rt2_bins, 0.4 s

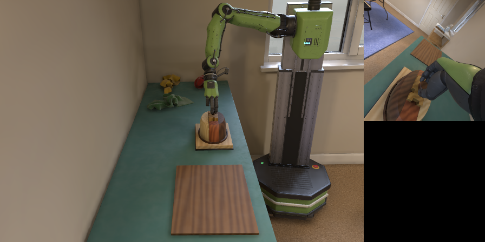R 521 -476 935, 0 -1 -100, 99 14 0, 19, tips 15 30 124, 24 63 125, 6 65 125, -10 43 56. Base. Camera 1866 -332 1547, -87 -20 -44, -20 98 -4

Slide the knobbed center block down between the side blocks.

0 129 128 118 128 128 128 244 128 128 128 128 128 128 128 128 128 128 128 128 128 128 128
